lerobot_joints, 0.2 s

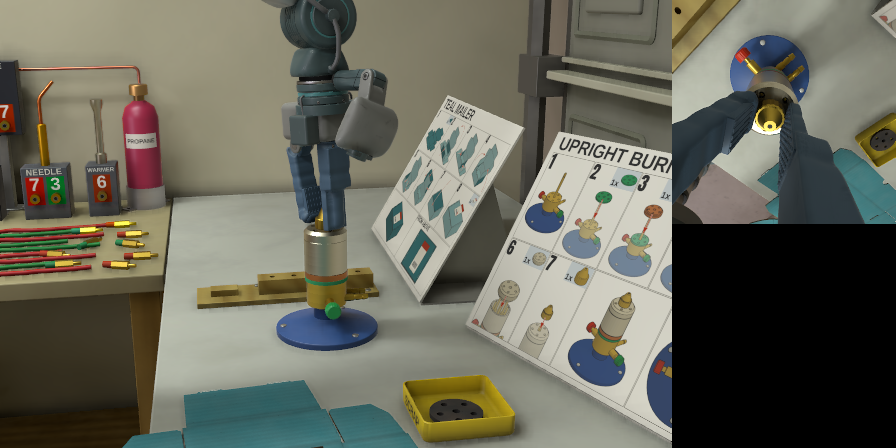R joints 12 45 89 -6 44 162, 636 -149 155, 2 -8 -100, 18 -98 8, 25. Torso joints 229. Base. Camera 97 -1012 427, 52 82 -26, 84 -54 -1
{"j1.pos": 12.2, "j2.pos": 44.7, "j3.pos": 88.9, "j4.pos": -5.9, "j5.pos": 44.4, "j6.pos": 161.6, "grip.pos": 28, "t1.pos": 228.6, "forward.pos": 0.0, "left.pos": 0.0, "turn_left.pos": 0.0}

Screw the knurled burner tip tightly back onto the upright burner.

{"j1.pos": 12.2, "j2.pos": 45.0, "j3.pos": 88.5, "j4.pos": -6.1, "j5.pos": 45.2, "j6.pos": 168.5, "grip.pos": 0, "t1.pos": 228.5, "forward.pos": 0.1, "left.pos": 0.0, "turn_left.pos": 0.0}
